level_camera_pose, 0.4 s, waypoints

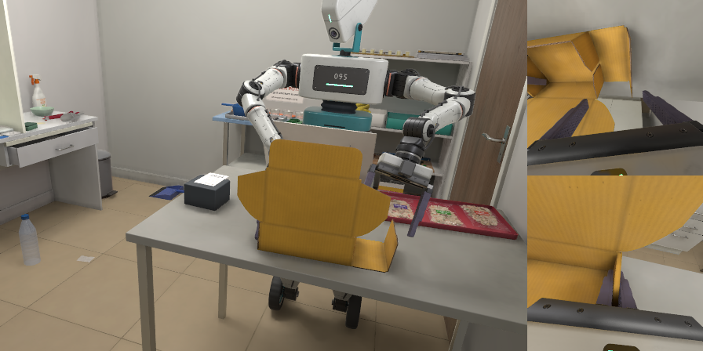R 25 500 920, -18 70 -69, -97 -2 23, 10. L 333 409 861, -32 86 -41, 94 23 -25, 128. Base. Camera 531, 2 33 94, 100 -6 0
R506625480482570431403498523010 L583602465468586459594523475128 B500500500

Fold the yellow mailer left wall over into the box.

R506629482482571432403497523008 L579621465467586461594524475128
